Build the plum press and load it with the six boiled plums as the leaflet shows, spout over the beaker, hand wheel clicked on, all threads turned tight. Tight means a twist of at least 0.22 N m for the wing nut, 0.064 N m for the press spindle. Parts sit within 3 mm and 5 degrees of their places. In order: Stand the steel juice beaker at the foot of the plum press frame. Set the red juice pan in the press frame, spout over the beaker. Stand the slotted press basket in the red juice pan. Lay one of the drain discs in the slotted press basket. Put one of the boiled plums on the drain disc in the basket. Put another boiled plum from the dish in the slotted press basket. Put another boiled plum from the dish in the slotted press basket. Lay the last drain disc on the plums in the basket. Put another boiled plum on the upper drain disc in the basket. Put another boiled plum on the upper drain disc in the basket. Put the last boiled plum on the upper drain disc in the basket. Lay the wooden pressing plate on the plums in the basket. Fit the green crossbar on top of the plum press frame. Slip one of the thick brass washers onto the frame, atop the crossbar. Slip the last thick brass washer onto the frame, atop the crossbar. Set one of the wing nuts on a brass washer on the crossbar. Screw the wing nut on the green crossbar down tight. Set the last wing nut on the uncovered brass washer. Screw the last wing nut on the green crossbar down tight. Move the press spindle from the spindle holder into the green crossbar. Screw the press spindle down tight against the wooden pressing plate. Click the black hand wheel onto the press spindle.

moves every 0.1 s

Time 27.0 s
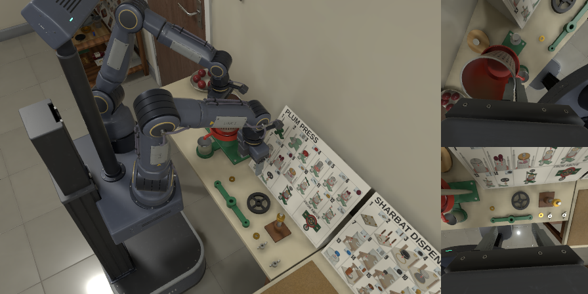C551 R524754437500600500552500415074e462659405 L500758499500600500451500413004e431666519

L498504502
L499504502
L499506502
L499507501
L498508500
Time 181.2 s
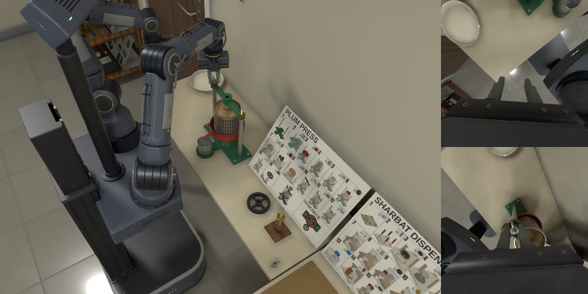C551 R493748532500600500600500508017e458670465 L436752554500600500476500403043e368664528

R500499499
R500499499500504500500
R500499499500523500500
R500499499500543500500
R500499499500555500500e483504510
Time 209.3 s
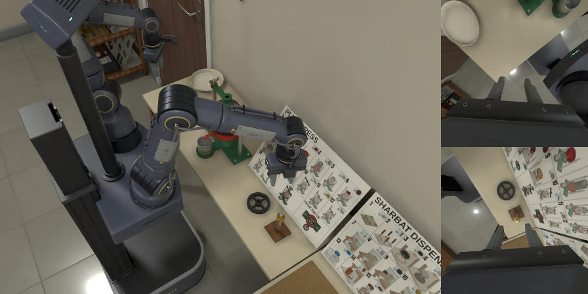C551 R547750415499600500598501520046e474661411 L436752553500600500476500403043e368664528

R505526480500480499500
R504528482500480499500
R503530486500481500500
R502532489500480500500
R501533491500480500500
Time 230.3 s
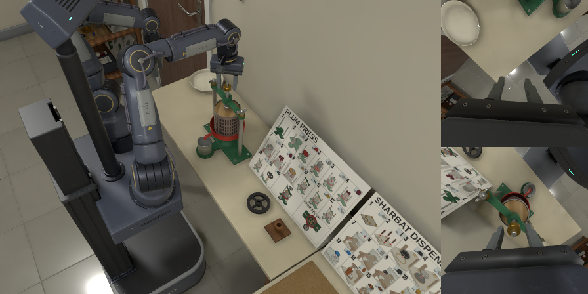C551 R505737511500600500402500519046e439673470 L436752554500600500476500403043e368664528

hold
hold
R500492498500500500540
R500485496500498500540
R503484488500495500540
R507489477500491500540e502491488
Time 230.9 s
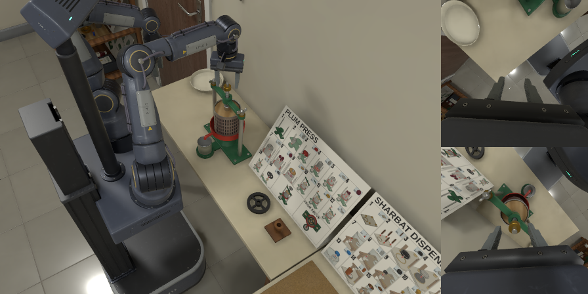C551 R506732510500600500401500516064e440671468 L436752554500600500476500403043e368664528

R512495463500487500539e504488481
R515501453500483500500e506485475
R516506448500481500500
R517510448500481500500
R517515449500481500500
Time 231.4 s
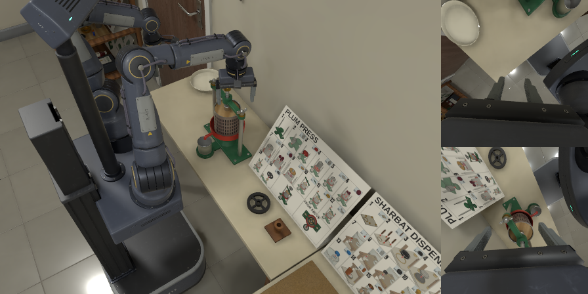C551 R512733490500600500401500490103e443664455 L436752554500600500476500403043e368664528

R517520452500481500500
R516525455499481500500
R517529455499480500500
R516531457500481500500
R516531457500481500500
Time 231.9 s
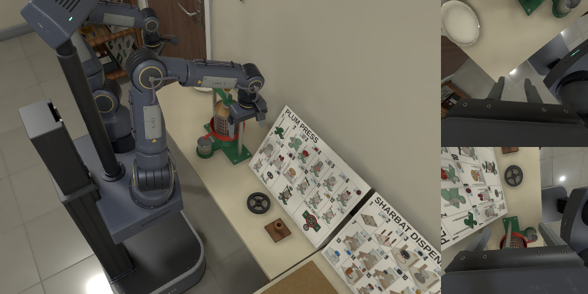C551 R522747465499600500411500454103e453660442 L436752554500600500476500403043e368664528

R516531457500481499500
R516531459500481499500
R514534462500481499500
R513538464500480500500
R511542469500481500500
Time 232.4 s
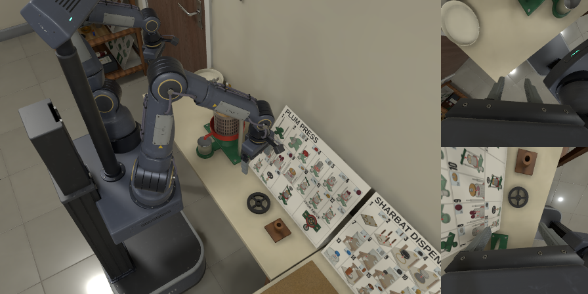C551 R530765444500600500432500426103e468660434 L436752553500600500476500403043e368664528

R509546474500481500500
R507550480500481499500
R505550485500481499500
R503550489500481499500
R501547493500483500500
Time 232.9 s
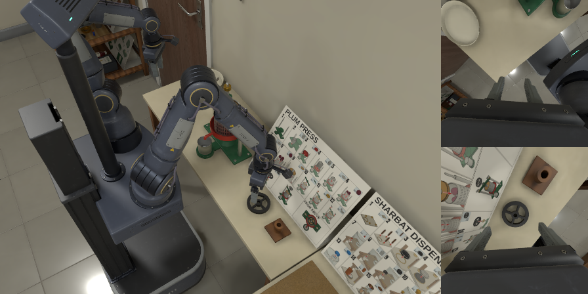C551 R534791435500600500461500408103e488669435 L436752553500600500476500403043e368664528

R500536496500487500500
R500525498500491499500
R500515500500494499500
R500508500
R500502500500499500500
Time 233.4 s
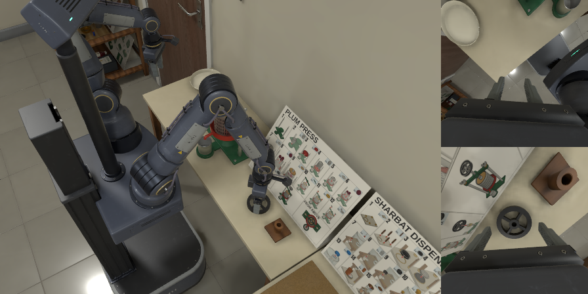C551 R534803434500600500476500403103e498675436 L436752553500600500476500403043e368664528

hold
R499499500
hold
R499501499
R499506500
R499511500
R500515500
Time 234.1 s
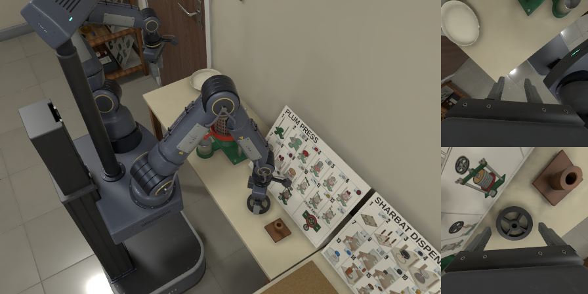C551 R534806434500600500476500403103e500677436 L436752553500600500476500403043e368664528

R500514500
R499511500
R499506499
R499503499
hold
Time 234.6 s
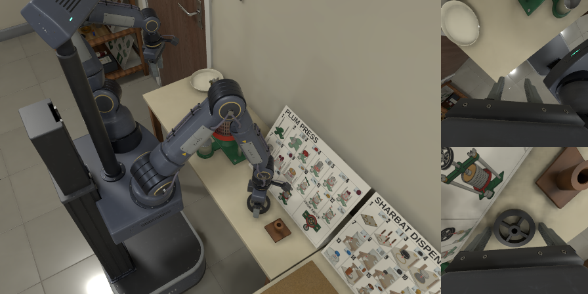C551 R534811434500600500476500403103e504680437 L436752553500600500476500403043e368664528

hold
hold
R499499500501500500460
R499499500501500500460
R499499499500500500460
hold
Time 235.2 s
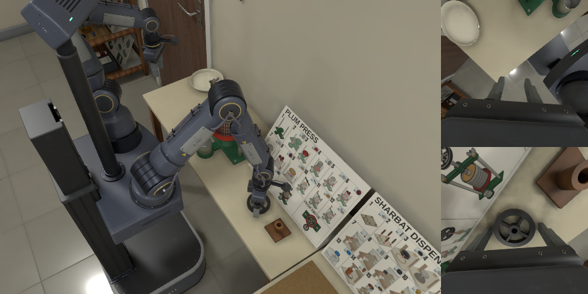C551 R534811434500600500476500403095e504680436 L436752553500600500476500403043e368664528

R500500500500500500460
R500500500500500500490
R500495500500500500490
R499485500500500500490
R497473504
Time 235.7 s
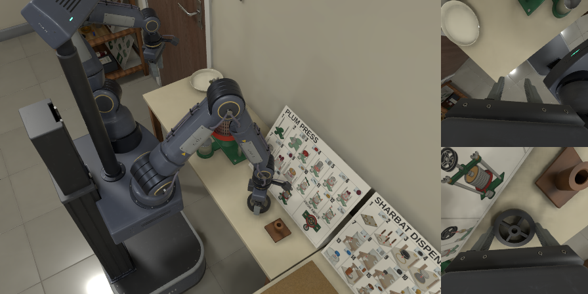C551 R534809434500600500476500403086e502679436 L437752553500600500476500403043e368664528

R494461510500501499500
R492455516500502500500e461474506
R491451519500502500500
R490450522
R489450522500502500500
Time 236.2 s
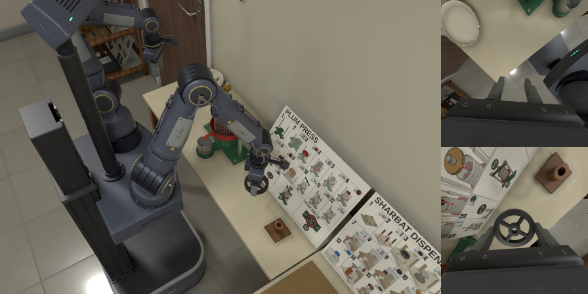C551 R531786442500600500474500404086e482666437 L436752553500600500476500403043e368664528

R489451523
R489451524500502500500
R489451525500502500500
R489451525500502501500
R489451526500502501500e477494491
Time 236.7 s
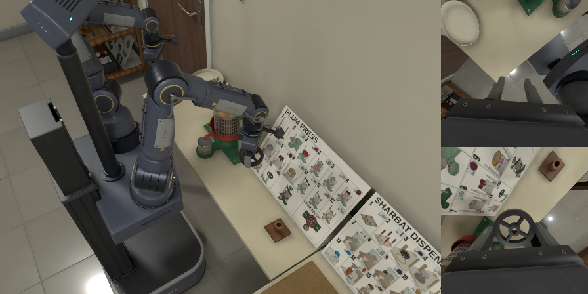C551 R525761455500600500470501405086e465659429 L436752553500600500476500403043e368664528

R488453527499502500500
R487453530499502500500
R487455531500502500500
R487459535
R486463539500502500500
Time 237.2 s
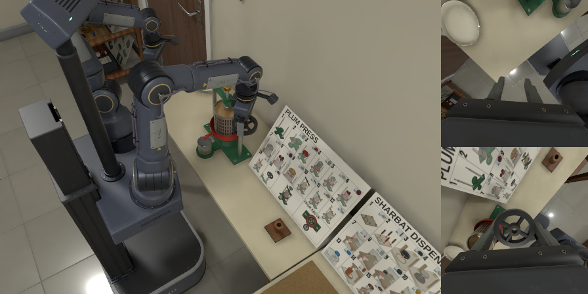C551 R519738470500600500467500406086e457657428 L436752553500600500476500403043e368664528

R485468543500502500500
R484474546500502500500
R483480548500502500500
R483485550
R484490547501502500500
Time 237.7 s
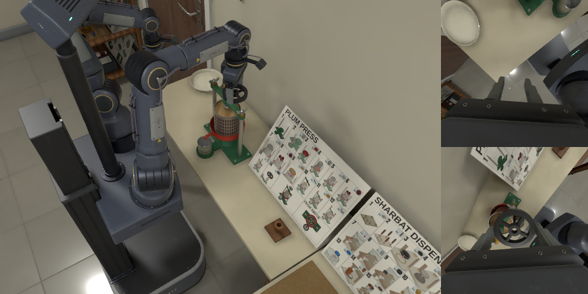C551 R511725495501600499464499407086e453660443 L436752554500600500476500403043e368664528

R485494544e495510533
R487498534
R491502523
R495504511501501500500
R498504504
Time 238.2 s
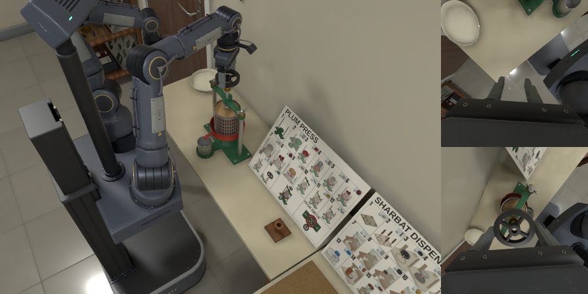C551 R506725511501600500462500408086e451664454 L436752554500600500476500403043e368663528

R499503500
hold
hold
hold
R500503499
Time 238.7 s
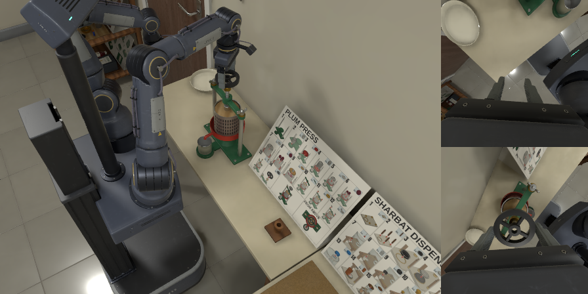C551 R505726511500600500462500408086e451664454 L436752554500600500476500403043e368663528

R500508499
R500511499
R500510498
R500509498
R499508498
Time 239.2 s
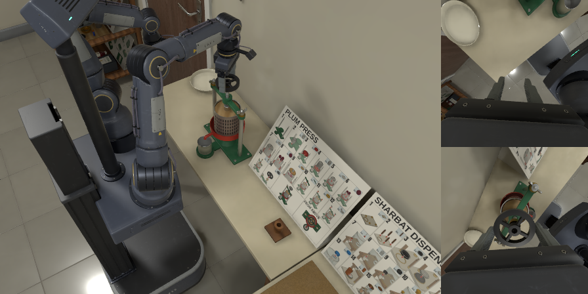C551 R506731511500600500462500408086e451664455 L436752554500600500476500403043e368663528

R499507499
R499504499
hold
R500501499500500500500
hold
hold
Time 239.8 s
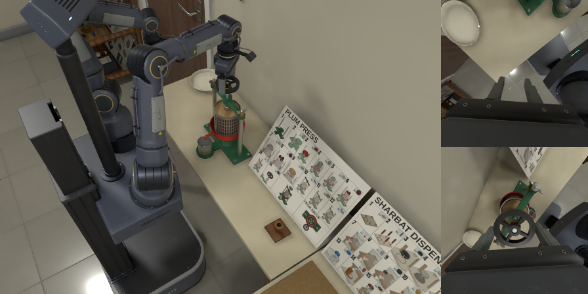C551 R506733512500600500462500408086e451664456 L436752554500600500476500403043e368663528

R500503498
R500505498
R500507499
R500509499
R500510498
R500511499
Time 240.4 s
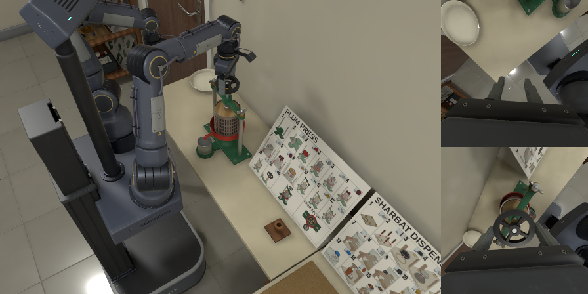C551 R506733511500600500462500408086e451664456 L436752553500600500476500403043e368663528

R500511499
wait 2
R500507499
R500503499
R500500499
R500497499
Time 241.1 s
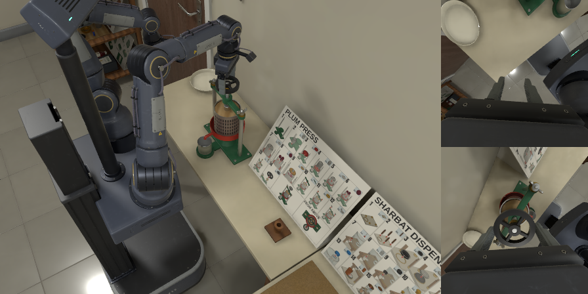C551 R506733511500600500462500408086e452664456 L436752554500600500476500403043e368664528

hold
R500496499
hold
hold
hold
R500496499500500500518
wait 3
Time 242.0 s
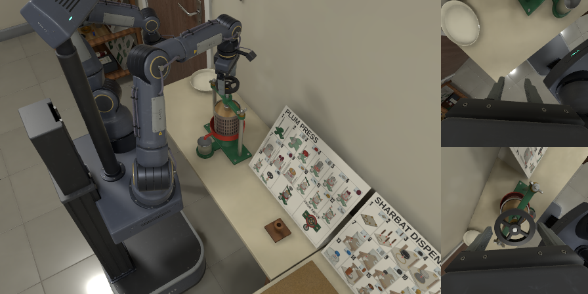C551 R506732512500600500462500408104e452664455 L436751554500600500476500403043e368663528

hold
hold
R499495498
R499484498
R499475494
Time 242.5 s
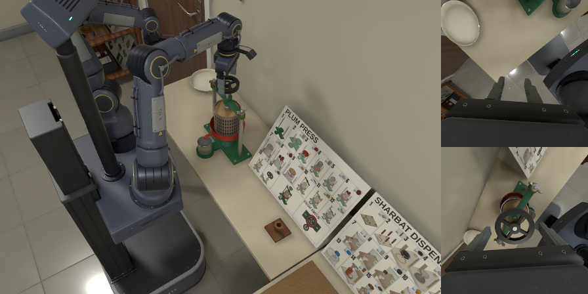C551 R506729511500600500462500408104e452664455 L436752554500600500476500403043e368663528

R499473487500499500500
R498477475500498500500
R497485462500497500500e494488468
R497491451500497500500e493487457
R497495445500496500500e496488449
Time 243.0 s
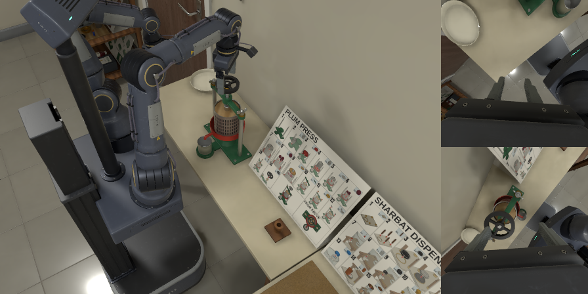C551 R505720497500600500465500406104e450659441 L436752554500600500476500403043e368663528

R497497443500496500500e500491443
R495498442500496500500
R493499446500497500500
R492500453499497500500
R492500459499497501500
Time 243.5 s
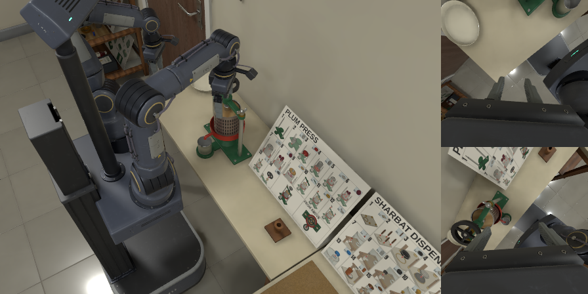C551 R502719470500600501471501404104e454658408 L436752553500600500476500403043e368664528

R492502460499497501500e553528427
R492505458499497500500e558540430
R493507463e542538448
R494508475500499499500
R496507487
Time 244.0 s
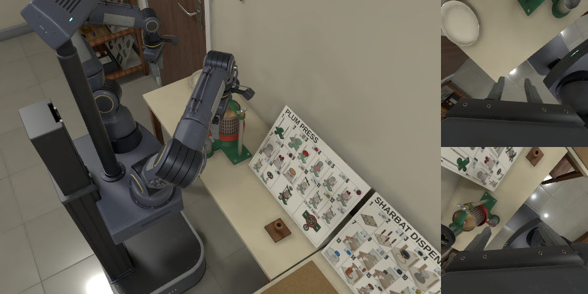C551 R499722452500600501476501403104e476674378 L436752553500600500476500403043e368664528

R498505495
R499503498
hold
hold
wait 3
R499500501
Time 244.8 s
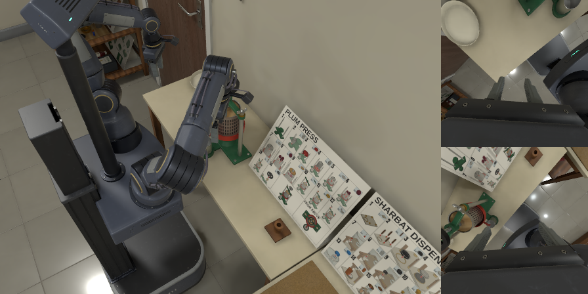C551 R499723451500600500476500403104e477675376 L436752553500600500476500403043e368664528

hold
hold
hold
hold
hold
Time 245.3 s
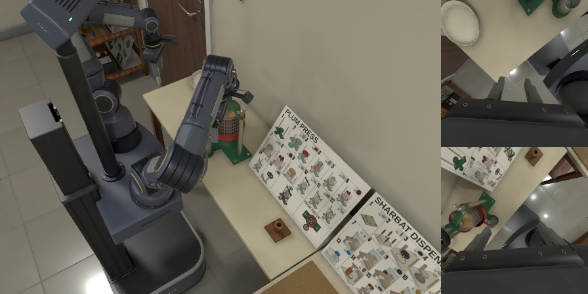C551 R499724451500600500476500403104e477675376 L436752553500600500476500403043e368664528

hold
hold
hold
hold
hold
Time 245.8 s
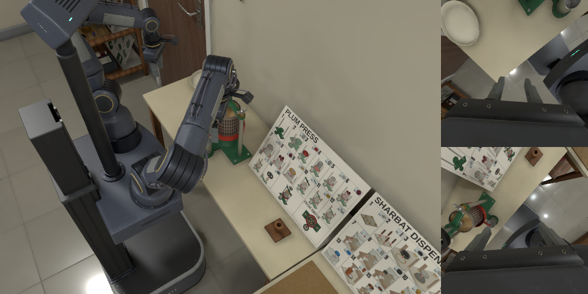C551 R499724451500600500476500403104e477675376 L436752553500600500476500403043e368664528

done
